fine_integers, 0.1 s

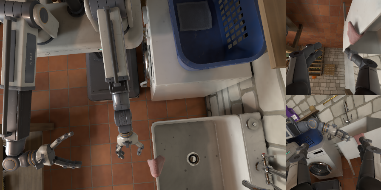R 606 -45 1061, -9 99 -7, 92 5 -38, 126, tips 0 -75 146, 12 74 147, -12 74 147. L 660 186 957, 70 0 -71, 0 100 0, 60, tips 0 39 146, 12 -38 147, -12 -38 147. Camera 512 273 1866, -14 0 -99, 9 100 -1
60623,-4486,106128,-13757,-10117,-8278,12610,0,-7487,14559,1152,7361,14675,-1151,7361,14675,65979,18598,95693,-50,23627,45,6038,0,3928,14565,1152,-3809,14702,-1151,-3832,14668

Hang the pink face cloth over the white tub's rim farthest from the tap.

done
